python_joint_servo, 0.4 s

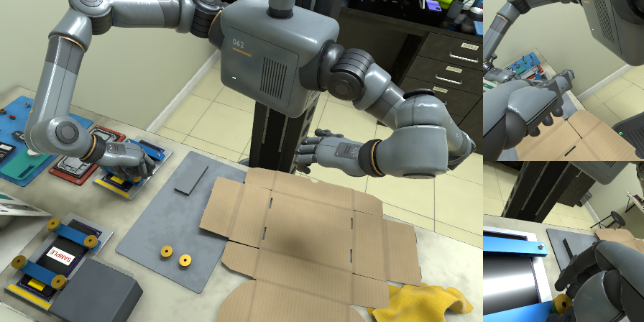R joints 93 56 -107 77 -34 85 57, 504 -123 874, -1 2 -100, -83 56 2, 29, tips 17 24 123, 26 69 124, 6 70 125, -13 40 67. L joints -12 67 45 134 136 -103 -30, 296 287 1003, -20 -11 -97, -12 99 -9, 0, tips 67 -95 79, 27 -81 105, 6 -85 111, -16 -79 106. Torso joints 546. Camera 755 349 1516, -55 -33 -77, -57 82 5
right.servo_j([1.632, 0.973, -1.872, 1.340, -0.595, 1.476, 0.995])
right.gripper.move(0.029)
right.move_thumb(0.017, 0.024, 0.123)
right.move_index(0.026, 0.069, 0.124)
right.move_middle(0.006, 0.070, 0.125)
right.move_ring(-0.013, 0.040, 0.067)
left.servo_j([-0.213, 1.177, 0.791, 2.336, 2.382, -1.803, -0.525])
left.gripper.move(0.000)
left.move_thumb(0.067, -0.095, 0.079)
left.move_index(0.027, -0.081, 0.105)
left.move_middle(0.006, -0.085, 0.111)
left.move_ring(-0.016, -0.079, 0.106)
torso.move(0.546)

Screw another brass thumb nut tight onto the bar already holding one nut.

right.servo_j([1.717, 0.741, -1.895, 1.202, -0.882, 1.803, 0.339])
right.move_index(0.025, 0.068, 0.124)
right.move_ring(-0.013, 0.040, 0.066)
left.servo_j([-0.214, 1.176, 0.792, 2.336, 2.382, -1.803, -0.524])
left.move_index(0.028, -0.081, 0.105)
left.move_ring(-0.016, -0.079, 0.105)
